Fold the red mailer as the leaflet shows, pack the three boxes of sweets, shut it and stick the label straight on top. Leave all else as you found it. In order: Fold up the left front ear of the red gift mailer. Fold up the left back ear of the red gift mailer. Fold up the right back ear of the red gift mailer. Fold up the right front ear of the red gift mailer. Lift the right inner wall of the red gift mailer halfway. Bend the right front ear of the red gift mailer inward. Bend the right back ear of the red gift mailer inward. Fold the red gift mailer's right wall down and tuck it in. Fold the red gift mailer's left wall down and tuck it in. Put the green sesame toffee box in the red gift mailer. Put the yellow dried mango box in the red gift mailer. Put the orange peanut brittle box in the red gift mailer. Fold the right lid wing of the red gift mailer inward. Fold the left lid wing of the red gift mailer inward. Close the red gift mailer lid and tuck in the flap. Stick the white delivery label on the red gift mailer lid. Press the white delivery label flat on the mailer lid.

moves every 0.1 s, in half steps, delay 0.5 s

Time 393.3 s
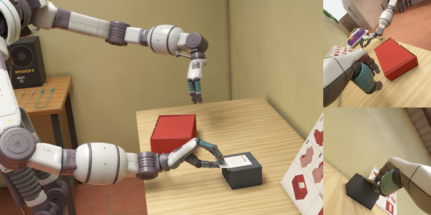C520 R533685601588544481546412508000t522549652i530567655m506566653e370649580 L526669725506600497514502599029t521467653i530418654m505417654e437606811

R433416514500504500500e446476459
R430428528500508500500e450482470
R429446547500510500500e459496487
R445468572500510500500i500493498m500496498e478520516
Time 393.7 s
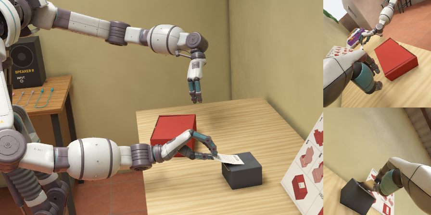C520 R527676603587544481546412508000t522549652i530565654m506566654e363649576 L526668725506600497514502599029t521467653i530418654m505417654e437606811

R464490596500510500500e498544545
R476500608500510500500e511556565
R479502611498510500500e515558575
R478502609498510500500e514556581
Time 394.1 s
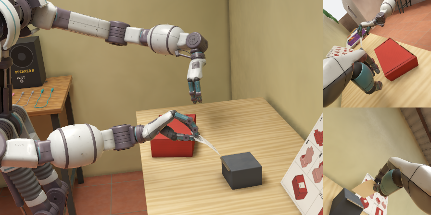C520 R512659608586545477548412506000t522549652i530565654m506566654e351644568 L526669725506600497514502599029t521467653i530418654m505417654e437606811

R476502610500510500500e515554585
R474502610500510500500e513550589
R476506610500510502500e512548593
R476504610500508502500e512544595
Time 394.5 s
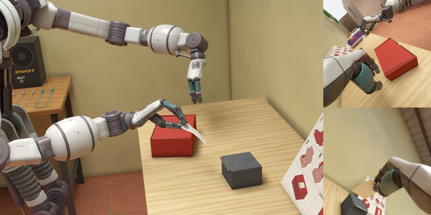C520 R504656628584546471548412502000t522549653i530564654m506566653e349651575 L526669725506600497514502599029t521467653i530418654m505417654e437606811

R476504608500508502500e511542598
R476504608500510500500e511536602
R476502610500510500500e512530604
R476500610498510502500e510524604
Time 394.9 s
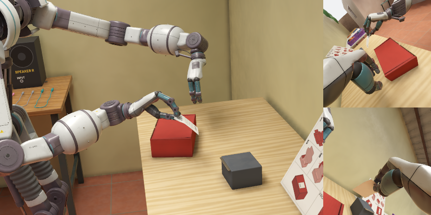C520 R499657651581546464549413499000t522549653i530564654m506566653e352663594 L526669725506600497514502599029t521467653i530418654m505417654e437606811

R477504601498508502500e506520596
R487500563500504500500e504510560
Rt502509497i500494498e501504520
hold
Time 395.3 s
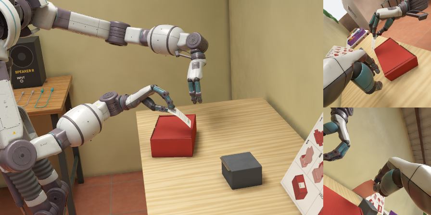C520 R494657674578546459549413495000t522549653i530564654m506566653e355672615 L526669725506600497514502599029t521467653i530418654m505417654e437606811

R499502496
hold
hold
hold
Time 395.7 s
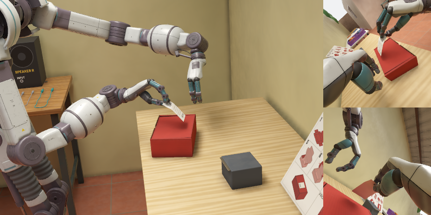C520 R490657692576547455549413493000t522549653i530564654m506566653e357676634 L526669725506600497514502599029t521467653i530418654m505417654e437606811

hold
hold
hold
hold
